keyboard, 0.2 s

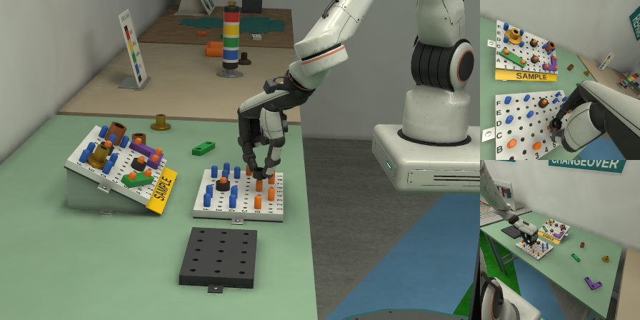R 57 518 1569, 0 100 1, -65 0 76, 12, tips 21 42 176, 22 87 178, 10 64 89, -14 61 80, -31 59 72. Camera 591, 1 31 95, 100 -3 0

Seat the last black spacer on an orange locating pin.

> a1 f5 w1 x12
